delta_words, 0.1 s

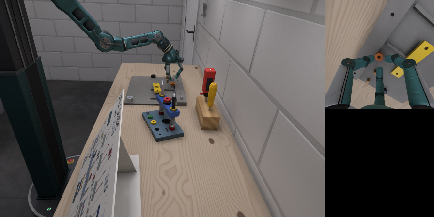R 72 471 1167, 12 99 1, -99 12 -9, 29, tips 0 -24 152, 20 11 153, -20 11 153. Base. Camera 547, 2 51 86, 100 -4 0

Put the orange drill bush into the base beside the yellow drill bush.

R right 1 down 9 away 4 tipaway 0 open 1t500501501i500500500m500500500 B500500500
